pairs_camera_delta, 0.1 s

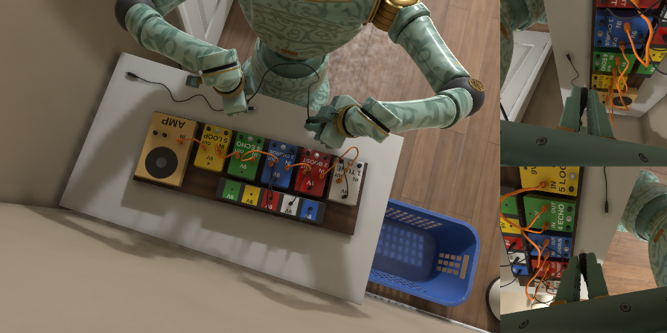R -19 -160 901, 20 16 97, -13 -97 18, 10. L 150 -105 881, -44 -7 90, -45 88 -15, 10. Base. Camera 1944, 0 -17 -98

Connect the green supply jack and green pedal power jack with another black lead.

R: position x=+0 y=+0 z=+0 grip=-10 | L: grip=-10 | base forward=+0 left=+1 turn_left=-0.1
